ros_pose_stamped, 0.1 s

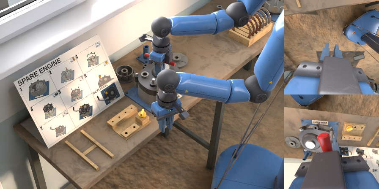R 522 92 202, 0 0 -100, 24 97 0, 10. L 440 355 187, 0 0 -100, -74 -67 0, 19. Base. Camera 245 1430 1402, 18 -70 -70, -97 -25 0
right_pose: {position: {x: 0.5216, y: 0.0922, z: 0.2022}, orientation: {x: -0.122, y: -0.992, z: -0.002, w: 0.000}}
right_gripper: {position: 0.0095}
left_pose: {position: {x: 0.4401, y: 0.3551, z: 0.1871}, orientation: {x: -0.915, y: 0.404, z: 0.001, w: 0.001}}
left_gripper: {position: 0.0185}
base: {forward: 0.0000, left: 0.0000, turn_left: 0.000}

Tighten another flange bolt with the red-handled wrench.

right_pose: {position: {x: 0.5228, y: 0.0926, z: 0.2009}, orientation: {x: -0.278, y: -0.961, z: -0.002, w: 0.000}}
right_gripper: {position: 0.0000}
left_pose: {position: {x: 0.4408, y: 0.3550, z: 0.1868}, orientation: {x: -0.915, y: 0.404, z: 0.001, w: 0.000}}
base: {forward: 0.0001, left: 0.0000, turn_left: 0.000}
